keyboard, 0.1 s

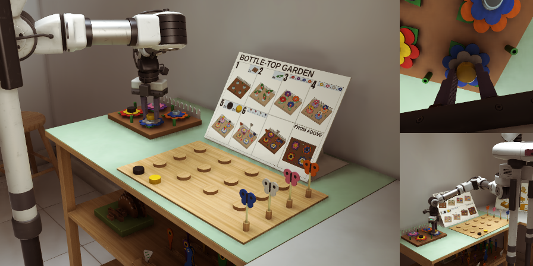R -164 544 1552, 2 100 1, 94 -2 -33, 30. Base. Camera 601, 0 37 93, 100 0 0

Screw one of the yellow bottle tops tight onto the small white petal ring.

> x3
